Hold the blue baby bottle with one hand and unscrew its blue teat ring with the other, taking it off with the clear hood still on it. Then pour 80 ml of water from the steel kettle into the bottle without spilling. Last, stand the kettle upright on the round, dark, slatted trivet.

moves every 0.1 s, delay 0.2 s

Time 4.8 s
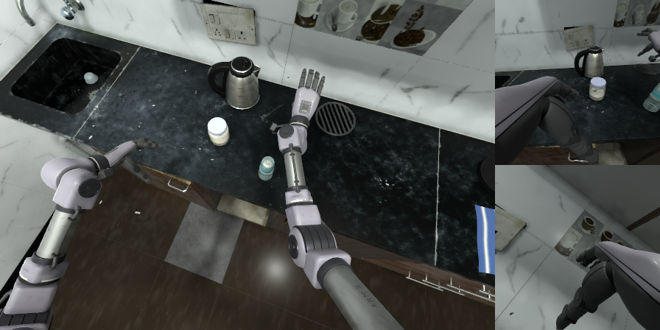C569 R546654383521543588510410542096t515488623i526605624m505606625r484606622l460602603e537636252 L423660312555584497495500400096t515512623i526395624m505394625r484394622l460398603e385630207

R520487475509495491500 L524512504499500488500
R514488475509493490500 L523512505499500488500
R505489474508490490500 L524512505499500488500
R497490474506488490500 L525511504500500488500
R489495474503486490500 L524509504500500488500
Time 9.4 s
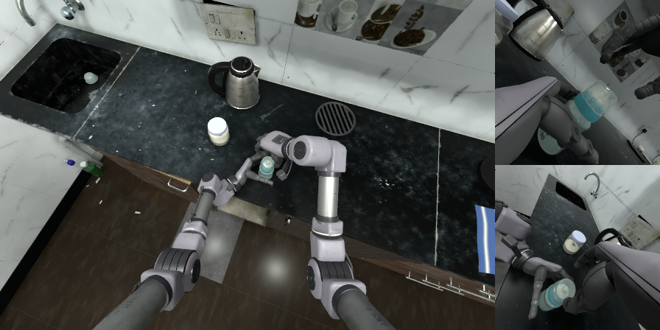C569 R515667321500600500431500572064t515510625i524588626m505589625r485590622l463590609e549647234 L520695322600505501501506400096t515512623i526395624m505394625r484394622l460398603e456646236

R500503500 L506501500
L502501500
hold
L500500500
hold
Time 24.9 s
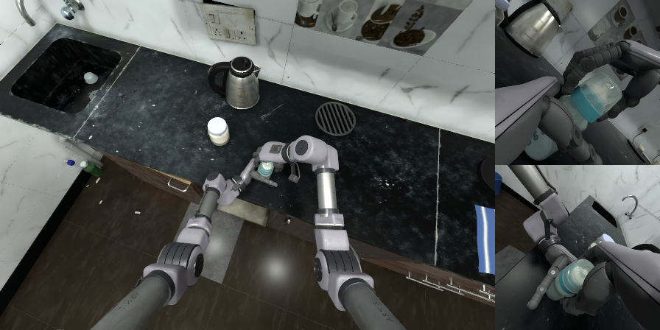C569 R516686321501600500410501545058t515510624i524583626m505583625r486583622l464584610e554646238 L524696323600505501501506400049t517519620i520455620m505455608r490459610l466425610e458644240

R500500500500512500500
hold
hold
Rt500501500m500499500r500499500
Rt500505500i500496500m500496500r500496500l501496500
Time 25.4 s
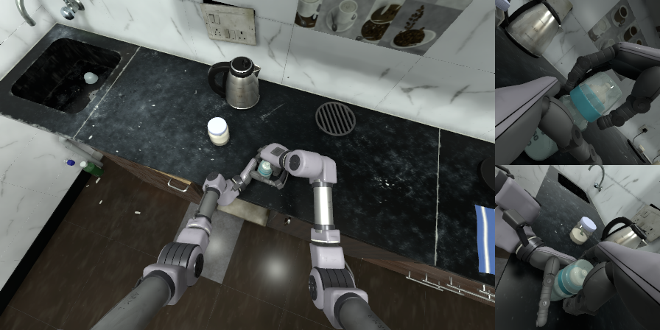C569 R516686321501600500431501573058t515510624i524583626m505583625r486583622l464584610e551649228 L523696323600505501501506400049t517519620i520455620m505455608r490459610l466425610e458644240

Rt500508500i499492500m500492500r501492500l501493500
Rt500511500i499490500m500490500r501490500l502491500
Rt500511500i500501500m500489500r501490500l502490500
Rt501504499i500496499m500501499r500498500l501497500
Rt502517497i499489498m500500499
Rt503528492i498481496m500496497
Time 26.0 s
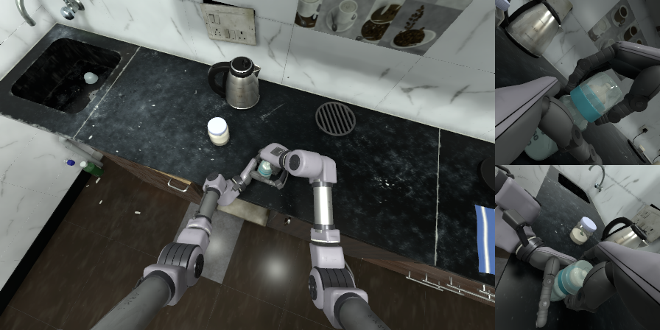C569 R516686321501600500431500573044t514518625i523579626m505574626r487572622l466574610e551649228 L524696323600505501501506400049t517519620i520456620m505455608r490459610l466425610e458644239

Rt503530491i498480496m500493498
Rt504531490i498476495m500490498r500499500l500499500
R500499500500499500500r500496500l501496500
R499499500500485500500
R499500501500466500500
R498500502500456500500t504529491
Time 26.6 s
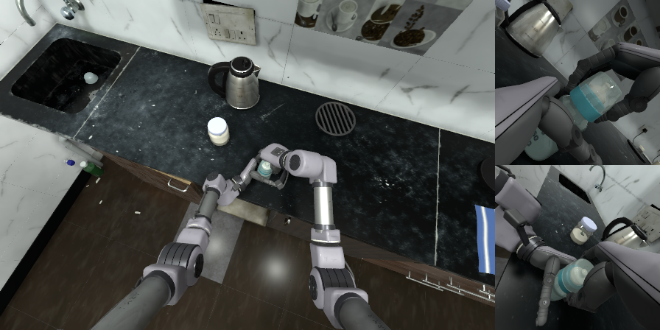C569 R516686321501600500429501570040t514521624i523579626m505574625r487571622l467572610e551649228 L523696323600505501501506400049t517519620i520456620m505455608r490459610l466425610e458644240

R498500501499454500500t504522494i498480496m500493498
R498500499499455500500t504525493i498478496
R498500499500455500500t504521495i498481497m500494499
R498500498500455500500t504524493i498479496m500493498
R498500498499455499500t505528492i498478496
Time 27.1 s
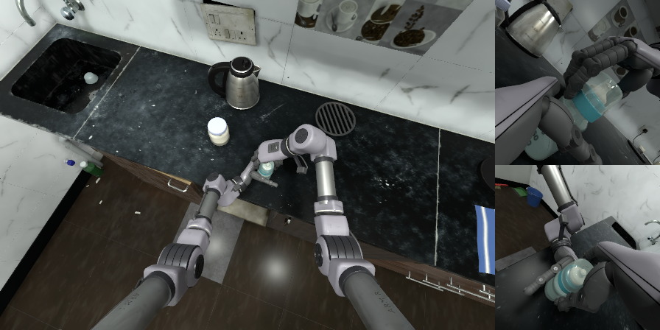C569 R515686322500600501400500496041t514521624i523579626m505574625r487570622l467570610e554642247 L524696323600505502501506400049t517519620i520456620m505455608r490459610l466425610e458644239

R498500497499456499500t505531490i498476495m500491498
R499500497499456499500
R500500497499470499500t506531490m500492498
R500501498500488499500
R501501498
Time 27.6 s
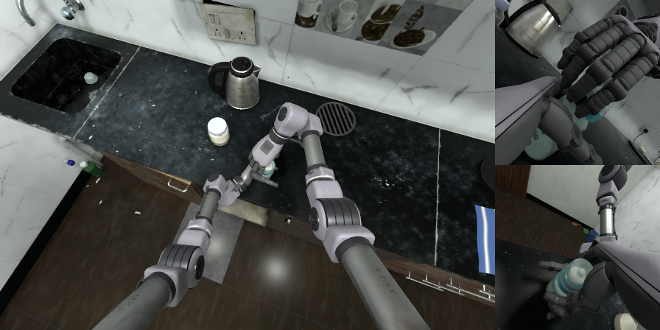C569 R514686321499600501435500424040t513521624i523579626m505573625r487570622l467570610e548626266 L524696323600505502502506400049t518519621i520456620m505455608r490459610l466425610e459644239

hold
R500500500500500500500
hold
hold
hold
Rt506530491i498478495
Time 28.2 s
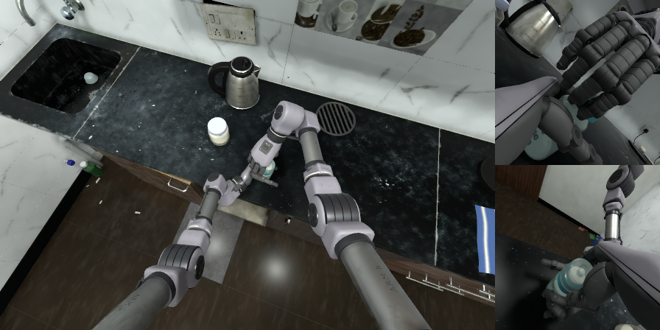C569 R513686321499600501439500421040t514521624i523579626m505573625r487570622l467570610e547624268 L524696323600506502501506400049t518519621i520456620m505455608r490459610l466425610e459644239

Rt503515497i499489498m500496499
Rt499500500i500500501m500500501
Rt500499500i500501500m500501500r500501500l500501500
hold
Rt501500499i500501499m500501499r500502500l500502500
Rt501500500i500501500m500502500r500503500l499502500
Rt501496500i500505500m500505500r499506500l499506500
Rt502491500i501507500m500509500r499511500l498511500
Ri500505500m500509500r499510500l498510500
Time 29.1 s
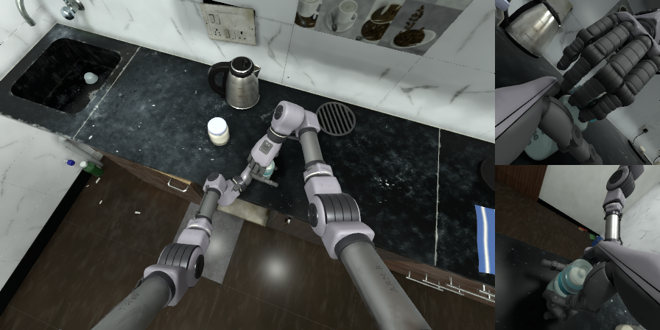C569 R513686321499600501439500421047t513517624i524581626m505576625r487572622l467572610e547624268 L524696323600505501501506400049t518519621i520456620m505455608r490459610l466425610e459644239

Rt501496500i500501499m500504500
Ri500498500m500500501
Ri500497500
R500501500499512499500t500501500i500497500m500499500
R502501500499531499500
R504501500500542500500
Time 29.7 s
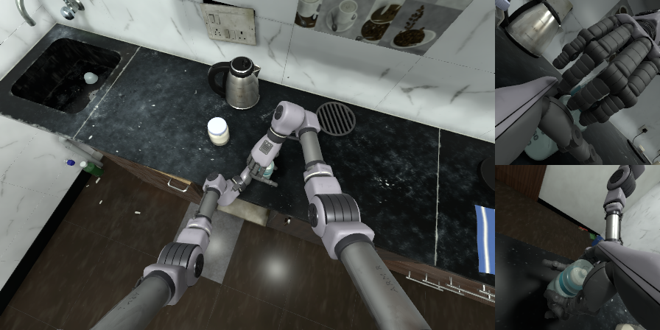C569 R514686321499600501439500421060t515510624i524585625m505584626r486583622l464583610e547624268 L524696323600505501501506400049t517519621i520456620m505455608r490459610l466425610e458644240

R504501500500545500500
R503501500500545500500
R503501500501545501500
R503500499501546501500
R503500499500546500500
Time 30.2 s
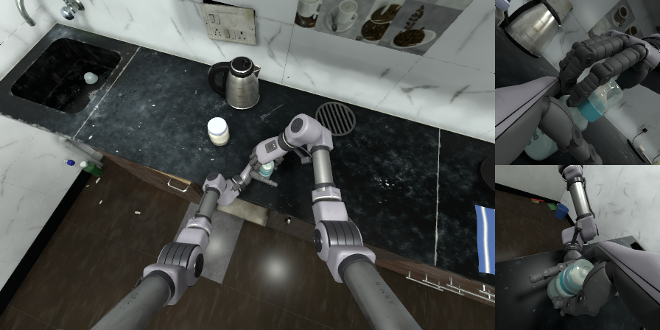C569 R515686321501600500402501481058t515510624i524584625m505583625r486583622l464583610e553638253 L523696323600505501501506400049t517519621i520455620m505455608r490459610l466425610e458644240

R503500499500545500500
R503501498500546500500
R502501498500534500500
R501500499501515500500i500499500
hold
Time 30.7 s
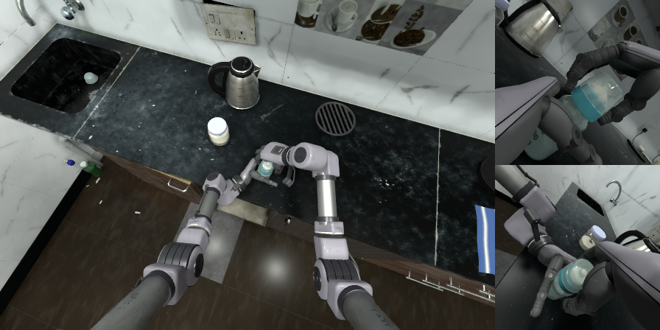C569 R517686321501600500422501563058t515510624i524584625m505583625r486583622l464583610e553648231 L524696323600505501501506400049t517519621i520456620m505455608r490459610l466425610e458644240

R500500500500500500500
hold
Rt500501500l500501500
Rt500505500i500496500m500496500r500496500l500498500
Rt500508500i499492500m500493500r501493500l501494500
Rt500510500i500499500m500490500r501490500l502491500
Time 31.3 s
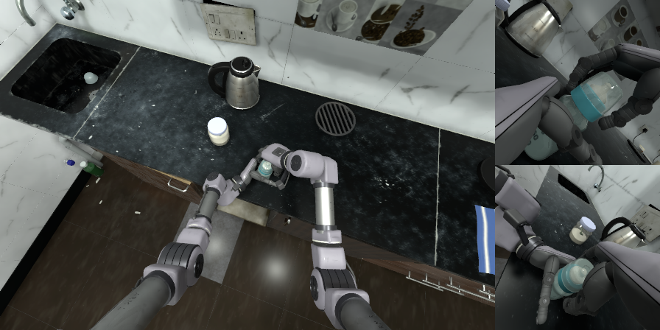C569 R517686321500600500431500573058t515511624i524583625m505583625r486583622l464583610e551649228 L524696323600505501501506400049t517519621i520456620m505455608r490459610l466425610e458644240

Rt500511500i500501500m500489500r501489500l502490500
Rt500502500i500498500m500501500r500498500l501497500
Rt501511498i499490499m500500499
Rt502523494i499483498m500496498
Rt503529491i498480497m500493498
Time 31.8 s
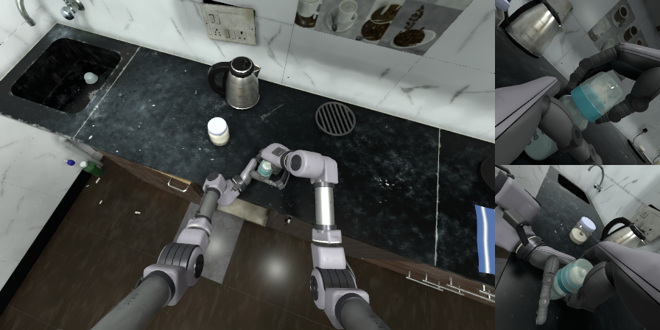C569 R517686321500600500431500573044t515520624i524582625m505576626r487572622l466573610e551649228 L524696323600505501501506400049t517519621i520456620m505455608r490459610l466425610e458644239

hold
Rt504529491i498476496m500490498r500496499l501497500
R499500501500488500500l501496500
R498499502500470500500t504529490i498475495r500496500
R498499502499458499500r500498500
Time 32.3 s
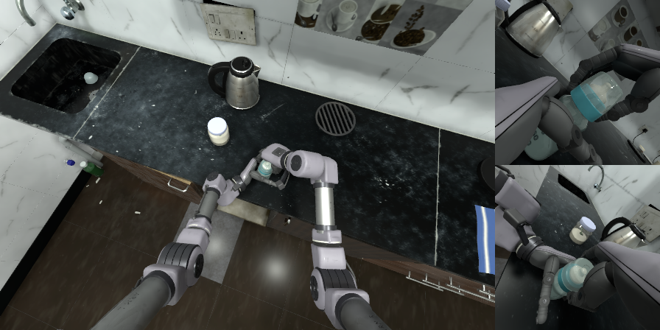C569 R517686321500600500430500571039t514524624i524581625m505574625r487573622l467573610e551649228 L523696323600505501501506400049t517519621i520456620m505455608r490459610l466425610e458644240

R498499502499455500500
R498499501500454500500
R498499500500455500500
R497499500500454499500
R497499500500455499500
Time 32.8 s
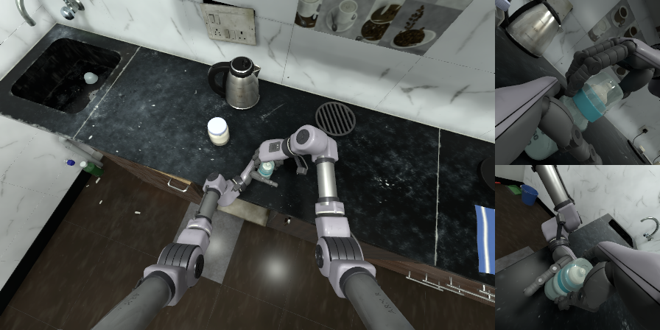C569 R516686322500600501400500500039t514523624i524580625m505573625r487570621l467570610e554642246 L524696323600505501501506400049t517519621i520456620m505455608r490459610l466425610e458644239

R497499499499455499500t506530490
R497498499499455499500
R498498499500466500500
R500499498500486500500
R501501498
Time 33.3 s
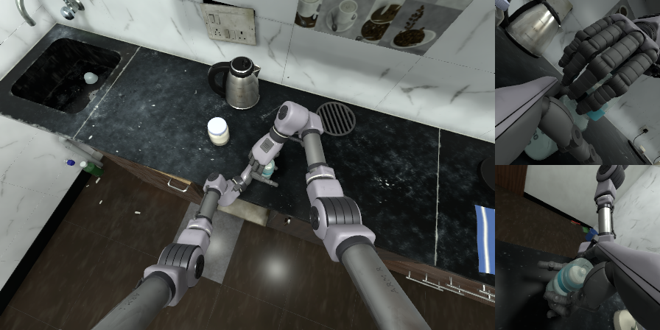C569 R514685322500600500433500426039t514523624i524580625m505573625r487570621l467570610e548626267 L524696323600505502501506400049t517519621i520456620m505455608r490459610l466425610e459644239

hold
hold
hold
R500499499
R500497499
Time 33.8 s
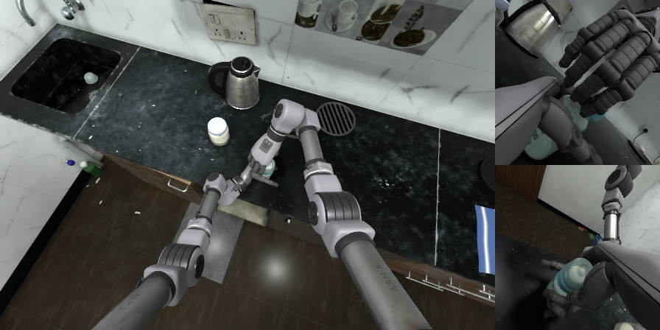C569 R514685322500600500438500421039t514523624i524580625m505573625r487570621l467570610e547623269 L524696323600506502501506400049t517519621i520456620m505455608r490459610l466425610e459644239

R500495499
R500492500500504500500
R500489500500507500500t507530490
R500488500500508500500
R500489500500509500500
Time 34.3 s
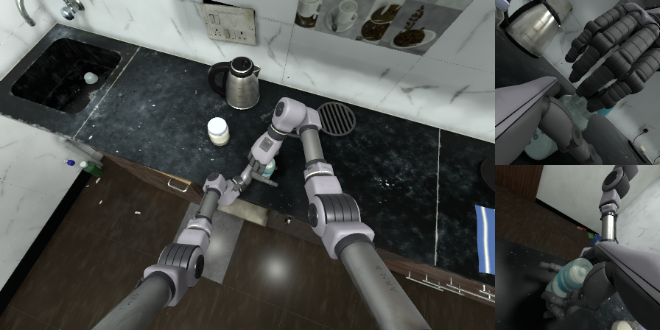C569 R514682321500600500436500423037t514524624i524580625m505571624r487570621l467570610e547624268 L524696323600506501501506400049t517519621i520455620m505455608r490459610l466425610e459644239

R500491500500508500500m500496499
R500493500500507500500
hold
hold
R500500500
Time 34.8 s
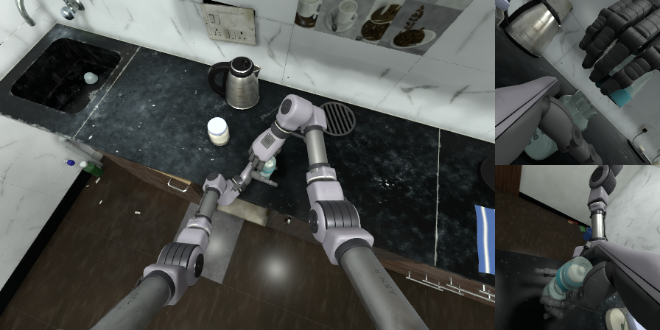C569 R514676322500600500426500433036t516524624i524580625m505570624r487570621l467570610e548627265 L524696323600505501501506400049t517519621i520455620m505455608r490459610l466425610e458644240

hold
Rt503529490i498475495 Lm500506494
R502500500500502500500 Lt499497501i500503498m500503497r500503498
R505500499500504500500 Lt500501500i500500501m500501500r500500501
R510500499500507500500 Li500499500m500499500r500499500l500499500
R514500499500511500500
R519499499500514500500 Lt499502499i500501498m500500499r500499499l500498500
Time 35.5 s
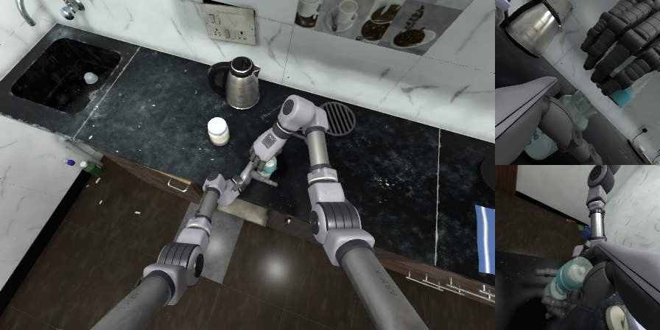C569 R515676321500600500424500435036t515524624i524580625m505570625r487570621l467570610e549628264 L523696323600505501501506400049t518518621i520454621m505454608r489458611l466425610e458644240

R523499498500516500500 Li500498500m500497502r500497501l499497500
R525500498500518500500 Lt498496501i501486502m500486508r499486506l498492500
R525500498500518500500 Lt497492503i502478503m500470512r498471508l498489500
R524500499500518500500 Lt497490504i503464502m500467512r497466508l497488499
R523502499500518500500 Lt499494503i503472502m500471508r497470505l498490497
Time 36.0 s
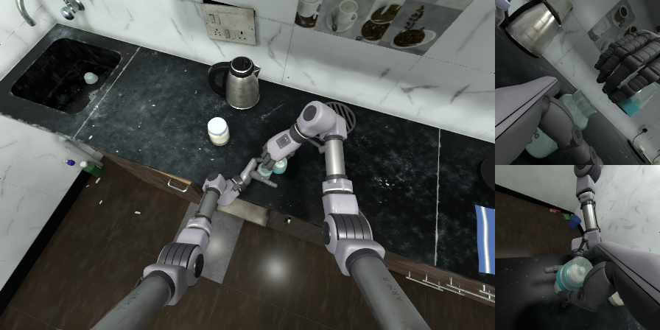C569 R526676321500600500409500458036t515524624i524580625m505570625r487570621l467570610e558634258 L523696323600505501501506400058t517521620i521448622m505449612r489452613l465421610e458644240

R523506498500518500500 Lt500497501i502476501m500478503r498475502l498490496
R523510498500518500500 Li502482501m500479501r498479501
R521514499500517500500 Li502483499m500484500r498481500l498489495
R520519499500518500500 Lm500489500
R519522499500518500500 Lr499493500
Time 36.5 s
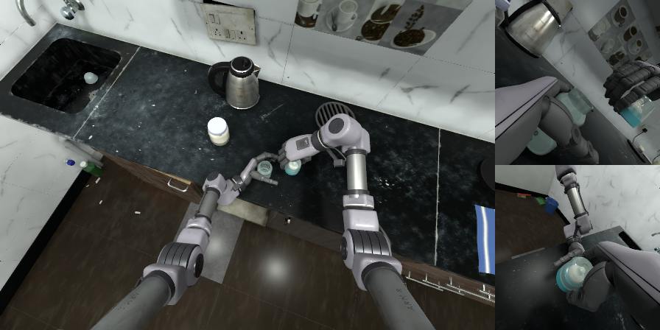C569 R538678320500600500400500492036t515524624i524580625m505570625r487570621l467570610e570639249 L524696323600505501501506400092t515512623i525406626m505405625r485407622l462404607e458644240

R520523499500518500500 Li500498500
R518523499500517500500 Lr500499500
R516524499501516500500
R513524499501512500500
R510524499500508500500
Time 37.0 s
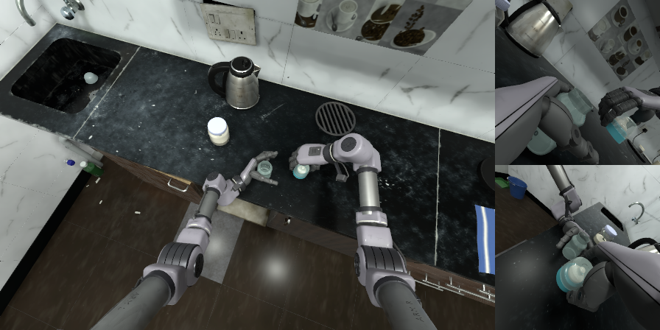C569 R549690320500600499403500526036t515524624i524580625m505570625r487570621l467570610e578642240 L524696323600505501501506400096t515512623i526394624m505394625r484393622l460398603e458644240

R506523500500505500500
R502520500
R500516500
R499511500
R500506500
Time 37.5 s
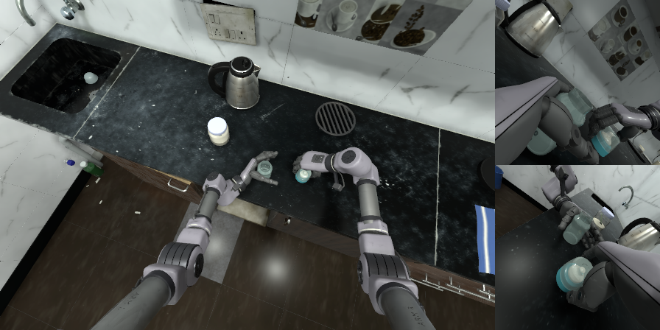C569 R554703320500600500408500539036t515524624i524580625m505570625r487570621l467570610e579643236 L524696323600505501501506400096t515512623i526394624m505394625r484394622l460398603e458644240

R500502500
hold
hold
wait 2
R500501500
R500503500
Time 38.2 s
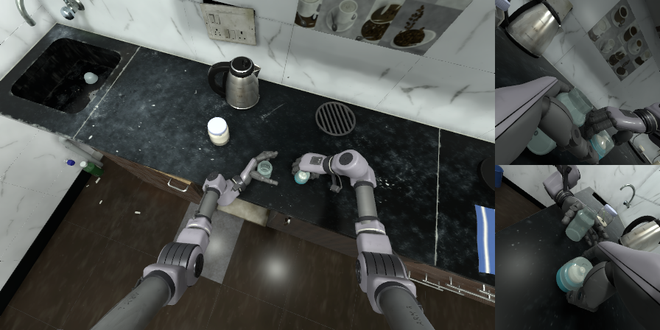C569 R554706320500600500408500539036t515524624i524580625m505570625r487570621l467570610e578643237 L524696323600505501501506400096t515512623i526394624m505394625r484394622l460398603e458644240

R500504500
R500504500
R500504500
R500500500
hold
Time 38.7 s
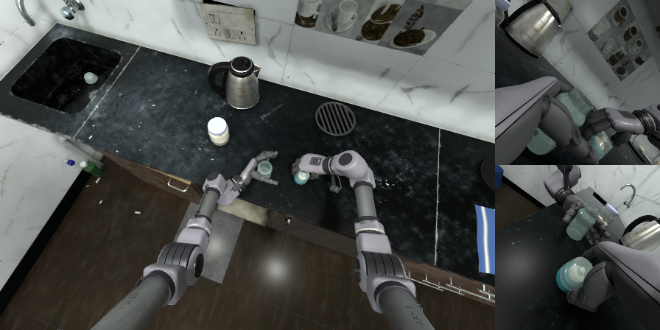C569 R554707320499600500408500539036t515524624i524580625m505570625r487570621l467570610e578643237 L524696323600505501501506400096t515512623i526394624m505394625r484394622l460398603e458644240

hold
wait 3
Rt504524493i498478496m500498500
Rt503516496i499485498m500499500
Rt501504499i500497500m500499500 L497499500
Rt500499500i500501500m500500499 L494498500
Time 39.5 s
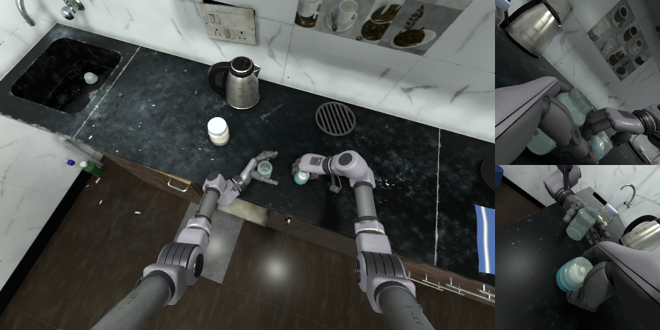C569 R554707320500600500408500539037t515524624i524580625m505571625r487570621l467570610e578643237 L524696323600505501501506400096t515512623i526394624m505394625r484394622l460398603e458644240

Rm500501500r500501500l500501500 L490498500
R500499500i500501500r500502500l500502500 L487496500
R500497500t500500499i500501500m500501500 L484493500
R500493500t500497500i500503500m500504500r500504500l499504500 L482490500
R500488500t500490500i501507500m500510500r499510500l498509500 L481484501
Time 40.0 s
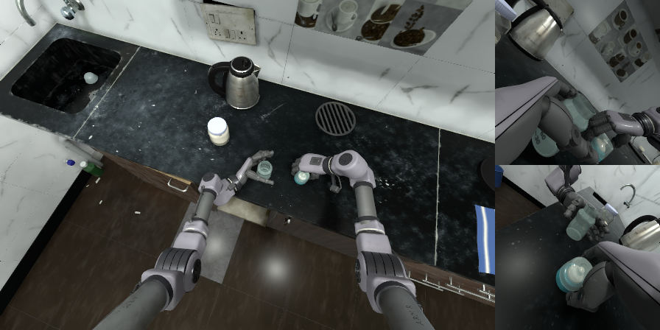C569 R554707320500600500408500539041t515522624i524583626m505572625r487571621l467572610e578643237 L519694323600505501501506400096t515512623i526394624m505394625r484394622l460398603e457645236

R500482500t500487501i501509500m500512501r499513500l497513500 L479479501
R500475500t500486501i501510500m500512501r499513500 L479475500
R500468500t500488500i501510500m500511500r499512500l498511498 L479472500
R500462500i501506500 L481474500
R500461500i500502500 L485479500
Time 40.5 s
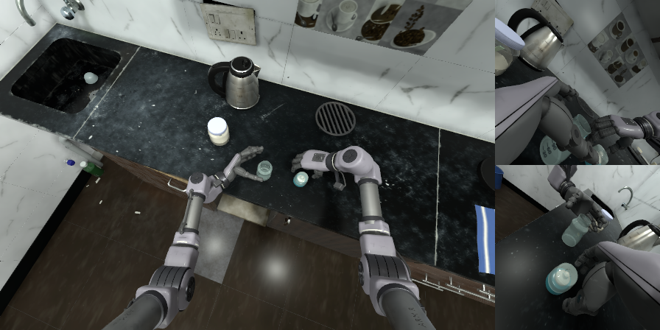C569 R554697320500600500408500539067t515508625i525594626m505586626r486586622l464586610e580643236 L507683323600506501501506400096t515512623i526394624m505394625r484394622l460398603e453649226

R500462500i500498500l500501500 L490485500
R500466500i500497500 L494490500
R500476500
R500486500i500498500 L499499500
R500494500i500498500
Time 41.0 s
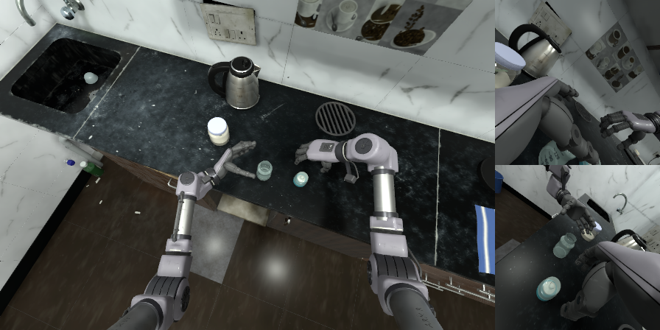C569 R554677320500600500408500539077t515502624i525596626m505592625r485592622l463591608e584641236 L501675323600505501501506400096t515512623i526394624m505394625r484394622l460398603e450651220

Ri500497500
Rl500501500
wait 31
Lt511494502i501495498m500498500
Lt541469500i502485493m500488498r499495498l500499500
Lt559438485i503470481m500475494r499488496l499496497
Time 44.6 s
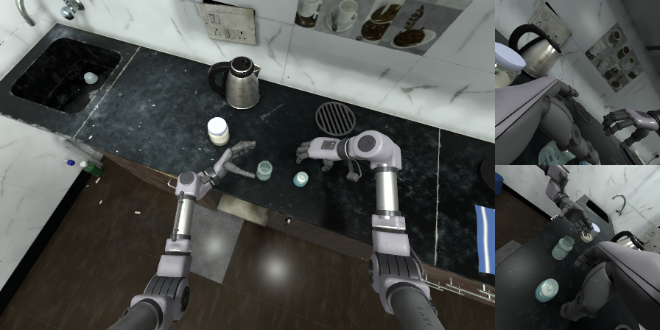C569 R554675320500600500408500539075t515502624i525592626m505592625r485592622l463591609e585640237 L501674323600505501501506400096t517512623i526394624m505393625r484394622l460398603e450651220

Lt547415464i503471479m500465486r497472485l497488491
Lt505412452i503476478m500470484r497469480l496482484
Lt483440465i501489488m500479484l497485486
Lt482472484i501495495m500492493r499493494l498491491
Lt490492497i500502502m500500499r500501501
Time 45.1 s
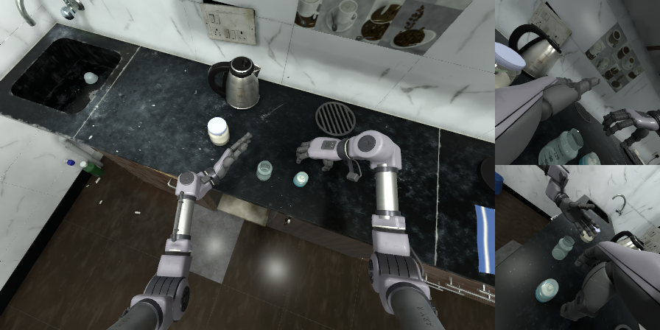C569 R554675320500600500408500539075t515502624i525592626m505592625r485592622l463591609e585640237 L501674323600505501501506400042t576415584i530361602m505355610r481363605l457386594e450651220

Lt498499500i497524512m500516511r501509507l500501500
Lt501502502i495547512m500541514r503528513l503511506
Lt504505503i495550502m500550507r505548508l507532509
Li497535492m500547495r504550497l509542502
Lt503504502i499516493m500527492r503532492l507534495
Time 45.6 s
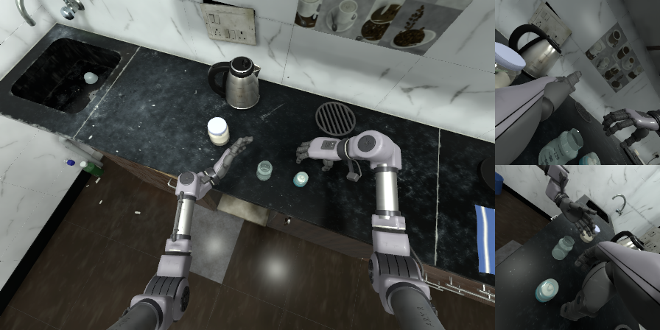C569 R554675320500600500408500539075t515502624i525592626m505592625r485592622l463591609e585640237 L501674323600505501501506400000t561400577i526394614m505378619r482378613l458389596e450651220

Lt501502501i500506496
Lm500504498r500504497
Ll501503497
R500499501500501499500 L496499503
R501499502 L489497507
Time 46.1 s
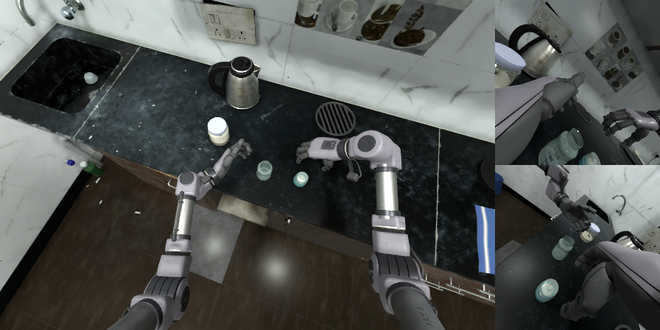C569 R554675320500600500408500539075t515502624i525592626m505592625r485592622l463591609e585640237 L501674323600505501501506400000t564405579i524419605m505415611r486421606l467429593e450651220

R502498503501500500500 L479492514501500500500
R503497503501500500500 L471488520502499499500
R503497504502501499500 L463484525502498499500
R504497504 L458482528502497499500
R505496505502501499500 L455483529502495500500
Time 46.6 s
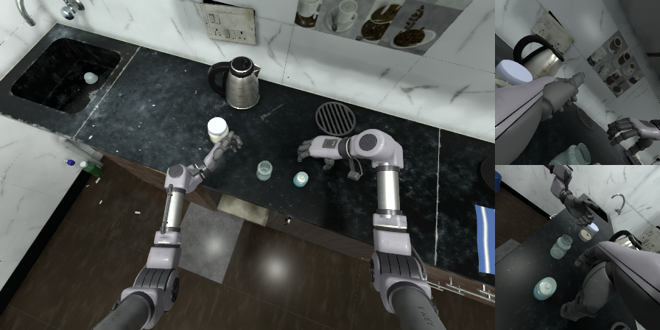C569 R555674321501600501408500540075t515502624i525592626m505592625r485592622l463591609e585640237 L491670329600504502502508400000t564405579i524419605m505416611r486421605l467431591e443650225

R506494506502501499500 L455485529503493500500
R507494507502501499500 L455487529502491500500
R508493508503501498500 L454488529502490500500
R508493508503501498500 L454487528502489500500
R508493508503502498500 L453487528502489500500
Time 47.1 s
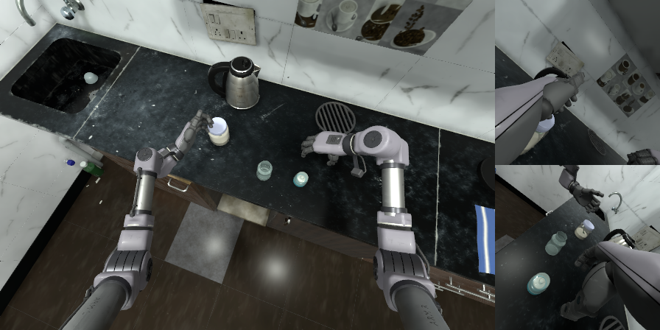C569 R558671325503600505409500542075t515502624i525592626m505592625r485592622l463591609e587639239 L465662345599504514514512402000t564405579i524419605m505416611r486421605l467431591e427645235

R509493508503502498500 L453488529501488500500
R509492508503501499500 L454489530500488499500
R508493507503501499500 L456492532499487497500
R507494506503501499500 L458495533497486496500
R506495505502501499500 L457497533496485496500
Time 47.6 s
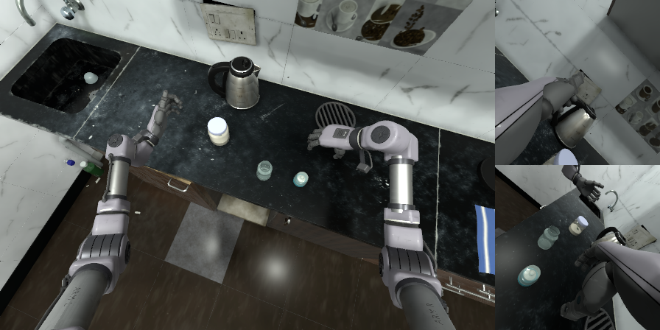C569 R563667329506599511410501544075t515502624i525592626m505592625r485592622l463591609e590637240 L439655362594502535534513407000t564405579i524419605m505416611r486421605l467431591e414638244

R505496505502501499500 L456497532496484495500
R504497504501501499500 L459497528496485495500
R504497503501501499500 L464498523495487495500
R503497502 L472498517496490496500
R502498502 L481499511498492497500
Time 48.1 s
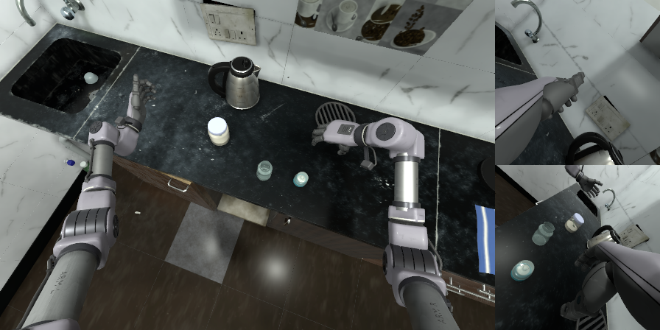C569 R566664332508599514411501546075t515502624i525592626m505592625r485592622l463591609e591635241 L415653379581498559559503419000t564405579i524419605m505416611r486421605l467431591e410627257

L491500505
L498500502499499500500
hold
hold
hold
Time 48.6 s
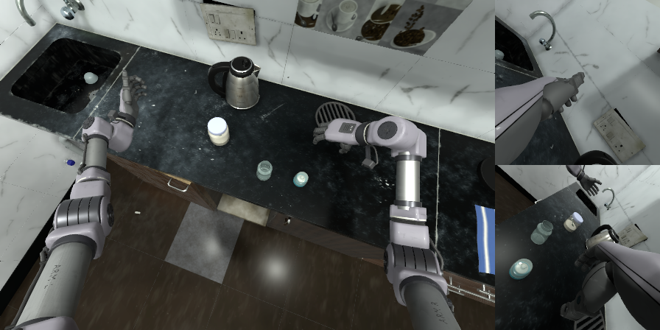C569 R566664333508599515411501546075t515502624i525592626m505592625r485592622l463591609e592635242 L407652383575497566566498425000t564405579i524419605m505416611r486421605l467431591e409621262

B506503492
B519508476
R500499502501500500500 L500498502 B534513459
R500498504 B544517447
B548518443
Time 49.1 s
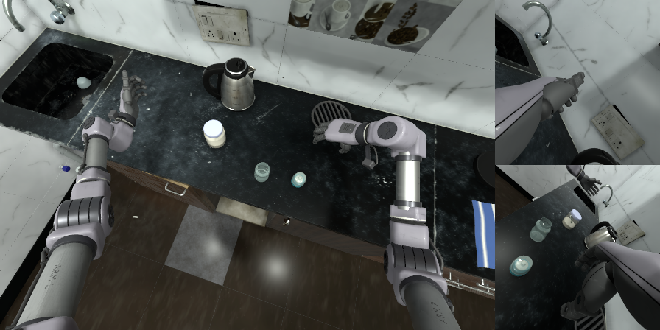C569 R571664333509599514413501550075t515502624i525592626m505592625r485592622l463591609e593635241 L414653389577497564564498423000t564405579i524419605m505416611r486421605l467431591e411621265

B544516447
B535513458
B520508475
hold
hold
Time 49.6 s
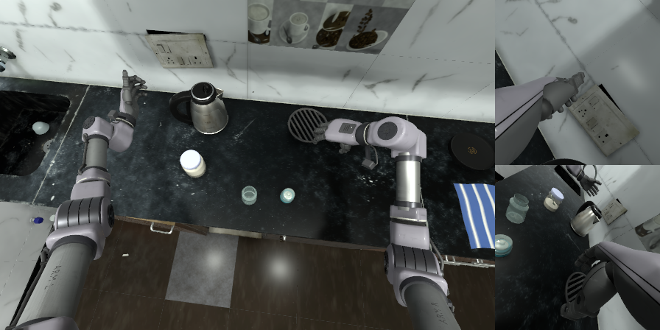C569 R569663333509598515413500550075t515502624i525592626m505592625r485592622l463591609e591635239 L412652389577497563563498422000t564405579i524419605m505416611r486421605l467431591e409622266

L500502498
hold
hold
hold
hold
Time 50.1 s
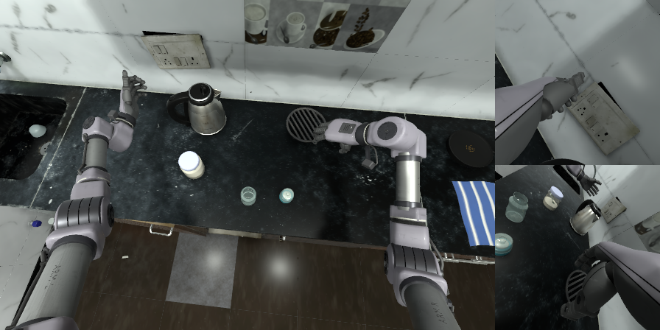C569 R571666330509598515413500549075t515502624i525592626m505592625r485592622l463591609e594637238 L413655384576497564564498424000t564405579i524419605m505416611r486421605l467431591e412624263

R500503500e500503500 L500503500e500503500
R500510500e500510500 L500510500e500510500
R500518500e500518500 L500518500e500517501
R500523500e500522500 L500523500e500517504
R500526500e499522499 L500526500e501513508
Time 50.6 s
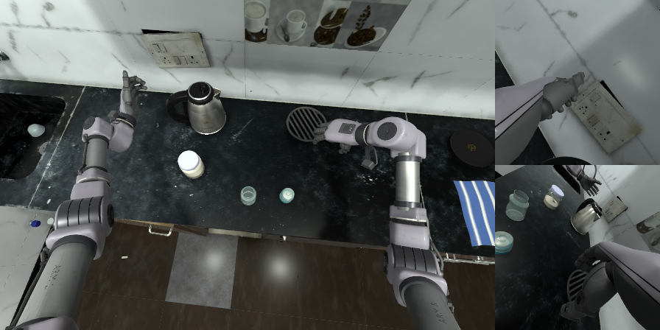C569 R571667330509598515413500549075t515502624i525592626m505592625r485592622l463591609e594637238 L413656384576497564564498423000t564405579i524419605m505416611r486421605l467431591e412624263

R500523500e499521499 L500523501e501514506
R500521500e500520500 L500521501e500517503
R500520500e500521500 L500520500e500521500
R500521500e500521500 L500520500e500520500
R500520500e500520500 L499521500e500519501
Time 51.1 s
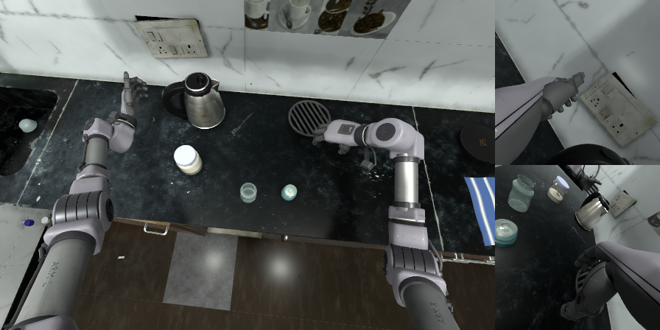C568 R567662334509598515412500548075t515502624i525592626m505592625r485592622l463591609e590632241 L410651387576497565565498424000t564405579i524419605m505416611r486421605l467431591e409616269

R500519500e500520500 L499520500e500521500
R500519500e500520500 L500520500e500522498
R500516500e501519501 L500516500e499527494
R500510500e501515501 L500510500e499526491
hold
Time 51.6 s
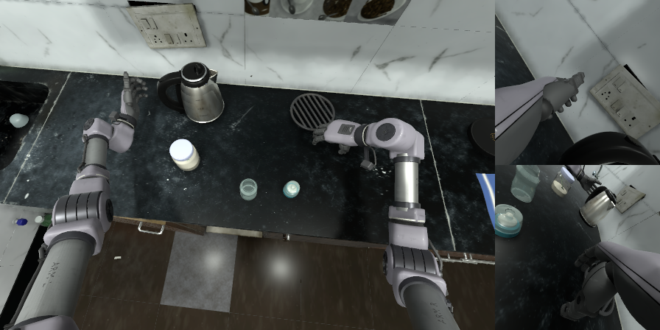C568 R566669333509598515413500549075t515502624i525592626m505592625r485592622l463591609e589638241 L409658387576497564564498423000t564405579i524419605m505416611r486421605l467431591e408622269

hold
hold
hold
hold
L505500500
